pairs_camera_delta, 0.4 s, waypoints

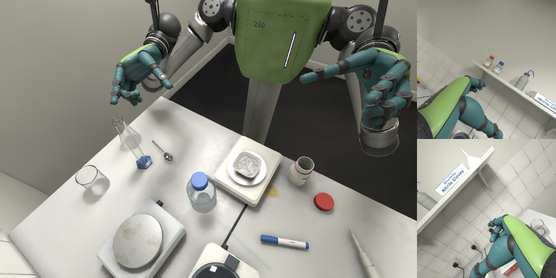R -144 -100 439, 33 85 -40, -94 31 -11, 80, tips 15 -12 123, 17 106 124, 4 60 108, -12 60 112, -26 75 109. L 184 -73 296, -92 38 -11, -30 -49 82, 96, tips 15 12 123, 21 -106 124, 4 -106 125, -13 -107 122, -28 -104 102. Camera 1593, -5 -57 -82

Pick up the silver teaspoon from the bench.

R: position x=+0 y=+0 z=+0 grip=-8 thumb thumb_x=+0 thumb_y=+0 thumb_z=+0 index index_x=-2 index_y=+0 index_z=+0 middle middle_x=+2 middle_y=-16 middle_z=-32 ring ring_x=+2 ring_y=-21 ring_z=-42 little little_x=+4 little_y=-37 little_z=-47 | L: position x=+0 y=+0 z=+0
